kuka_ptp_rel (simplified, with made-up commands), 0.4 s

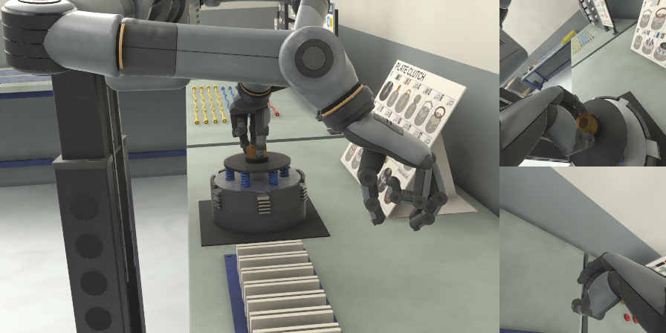R joints -44 78 33 110 74 -48 15, 429 -591 201, -1 1 -100, 98 -18 -1, 29, tips 17 24 124, 26 70 125, 6 70 125, -13 40 67. L joints 97 2 -97 87 -68 98 29, 245 -90 153, 0 1 -100, 33 -94 -1, 32, tips 17 -22 123, 26 -72 125, 6 -69 124, -14 -43 56. Torso joints 729. Base. Camera 273 -1323 493, -3 96 -29, 100 2 -4

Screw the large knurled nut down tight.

L: GRIP(31.5)
L: SET_thumb({thumb_x -0.2, thumb_y 36.0, thumb_z 12.9})
L: SET_index({index_x 2.0, index_y -23.9, index_z 6.9})
L: SET_middle({middle_x 0.0, middle_y -15.5, middle_z 6.2})
